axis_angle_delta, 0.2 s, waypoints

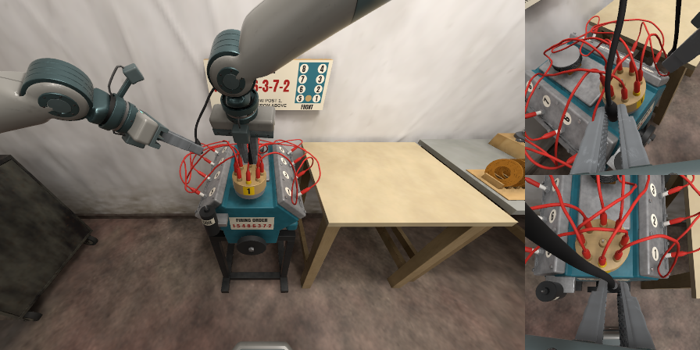R 553 35 284, 38 -4 -93, -11 -99 0, 14. L 568 188 307, 50 -50 -71, -71 -71 0, 14. Base. Head 0 40. Camera 140 2 572, 76 0 -65, 0 -100 0

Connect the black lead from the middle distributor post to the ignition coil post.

right position: 2.1 5.0 -4.0; rotation: 0.04 -0.03 -1.00 16.0; gripper: 0.0
left position: -1.2 3.8 -2.5; rotation: -0.01 0.00 -1.00 7.8; gripper: 0.0
base: 0.0 0.0 0.0
head: 0.0 -0.1
